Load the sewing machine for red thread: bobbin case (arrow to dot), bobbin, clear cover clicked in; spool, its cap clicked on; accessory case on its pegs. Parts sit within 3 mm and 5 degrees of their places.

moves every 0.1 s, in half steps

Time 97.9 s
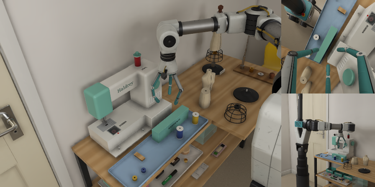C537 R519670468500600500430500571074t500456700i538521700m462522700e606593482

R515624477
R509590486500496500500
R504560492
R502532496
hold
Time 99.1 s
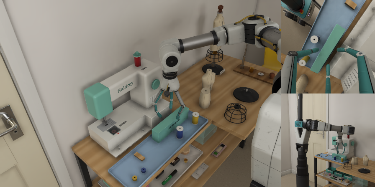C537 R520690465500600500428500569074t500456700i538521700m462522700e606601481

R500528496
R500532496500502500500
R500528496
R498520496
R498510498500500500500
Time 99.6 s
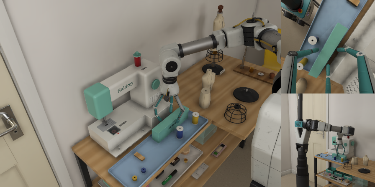C537 R520696465500600500428500570074t500456700i538521700m462522700e606603480

hold
hold
Rt500503500i497499500m503499500
Rt500509500i492496500m507496500
Rt500512500i489494500m510494500
Rt500512500i489494500m511494500
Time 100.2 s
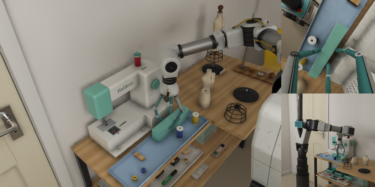C537 R520696465500600500428500570059t500464700i530518700m469518700e605604480

Rt500500499i490494500m511494500
Rt500505498i494495498m505496498
Rt500513496i489491495m509492496
Rt500521495i486489494m512490495
hold
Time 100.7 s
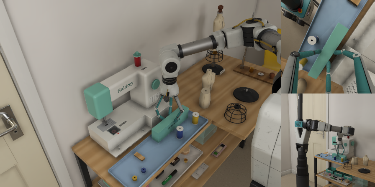C537 R520697465500600500428500569045t500467698i522515698m477515698e605604480

Rt500520496i487486496m513488496
Rt500518496i488484495m512486495
Ri489484495
Ri489484495m510486496
hold
Ri490484495m509486496
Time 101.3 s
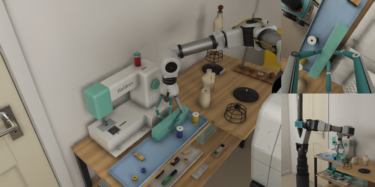C537 R520697465500600500428500569043t500467699i521515698m479515698e605604480

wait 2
Ri491483496m508486497
hold
Rm507485497
Ri483490494m515490495
hold
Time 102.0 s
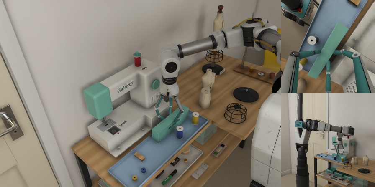C537 R520696465500600500428500570043t500467699i521514698m479514698e605604480

hold
R500482496i491486496m510488496
R500468496e504482504
R496452494i493485497m508486496
R489448488i489488496m511489496
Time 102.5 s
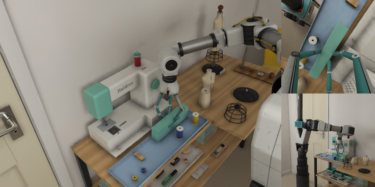C537 R520693465500600500428500569039t500467699i516515697m483515698e605602481

R469456471
R444472453
R413486430
R390494413500502498500
R375496402
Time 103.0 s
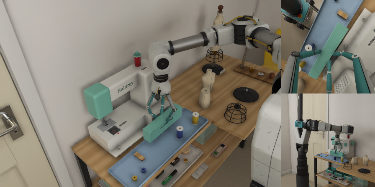C537 R509688456500600500428500570038t500467699i516515698m484515698e593601480

R373496396
R377496400
R386498411498500500500
R399500445
R415502484
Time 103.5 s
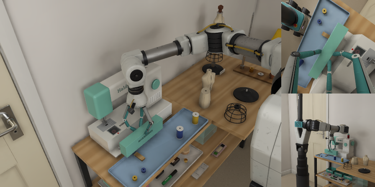C537 R485688438502600499429502570038t500467699i516515698m484515698e566604471

R435502523
R450502548
R466504550
R478504539
R487502523
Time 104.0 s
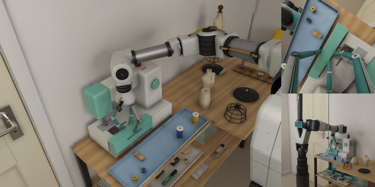C537 R475690445502600498429502570038t500468699i516515698m484515698e560605467

R492500510502500502500
R496498504
hold
hold
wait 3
R502500498
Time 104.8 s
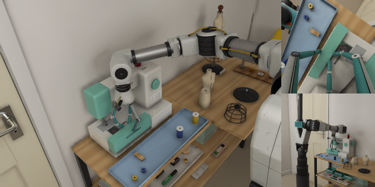C537 R474690447501600499429501570038t500467699i515515698m484515698e559605467

R502502498498500500500
R502504498
R500504498
R500504498
hold
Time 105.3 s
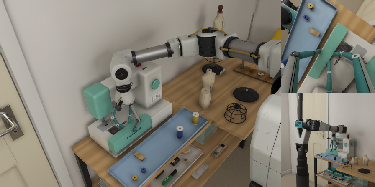C537 R474691447501600498429502570038t500467699i515515698m484515697e560605467

hold
hold
R500498496
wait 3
R502498498t500514497i493491497m507492497
Rt500505499i497497499m502497499
Rt500499500i501500500m499500500
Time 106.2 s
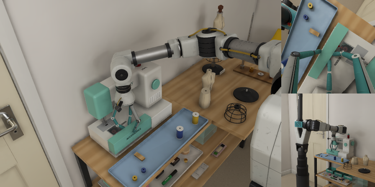C537 R474692447501600498429502570038t500467699i516515698m484515698e560606467

Rt500499500i501500500m499500500
Rt500499500i502500500m498501500
Rt500498500i502501500m498501500
Rt500494500i508503500m492503500
Ri513504501m488504501
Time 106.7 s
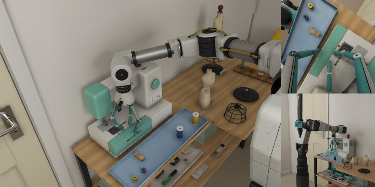C537 R474692447501600498429502570047t500463699i520517698m480517698e560606467

Ri512503501m489503501
Rt500501500i508501501m492501501
R500496498t500502501i504500501m495500501
R500486498m496500502
R502474496m496500501
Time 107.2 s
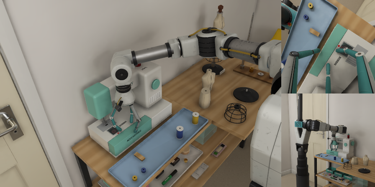C537 R474691447501600498429502570065t500461700i533520699m466520700e560605467

R507456486m498500500
R519442471m501500500
R539440444502500500500
R562444417
R579448394502500500500e529472519
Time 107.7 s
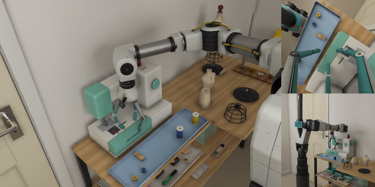C537 R480681438500600499429501570064t500462700i533520699m466520700e562601469

R585452386502500500500
R581456392502500500500
R570462409
R551472432
R534480452
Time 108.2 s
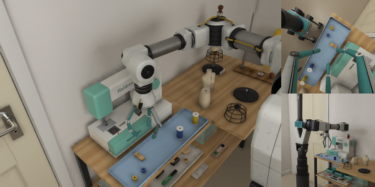C537 R494674420500600500429499570064t500462700i533520700m467520700e566596472

R519488471
R511492483
hold
hold
hold
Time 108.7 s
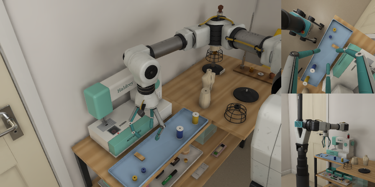C537 R496672418500600500429500570064t500462700i533520700m467520700e566596472

hold
hold
hold
R500500498
hold
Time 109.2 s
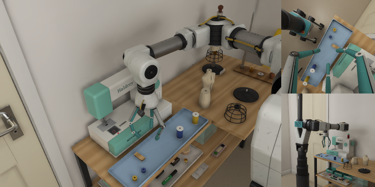C537 R496672418500600500429500570064t500462700i533520699m467520700e566596472

hold
hold
hold
hold
hold
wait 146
done
